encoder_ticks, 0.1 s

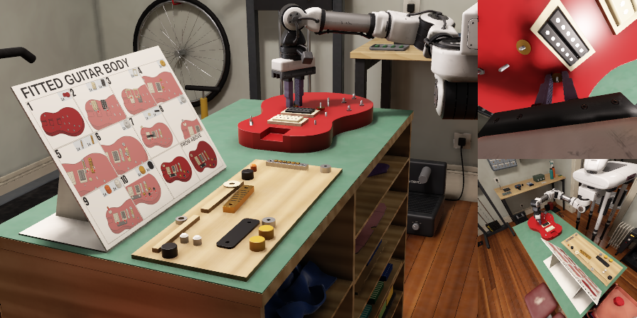R joints 75 101 -79 104 -77 97 -119, 690 -177 938, 0 0 -100, 50 86 0, 19. Torso joints 551. Base. Camera 70 1304 1335, 45 -83 -32, -89 -46 -5
2897,3196,1145,3227,1174,3157,695,19,551,0,0,2048

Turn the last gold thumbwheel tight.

2897,3206,1137,3227,1182,3147,819,12,551,0,0,2048
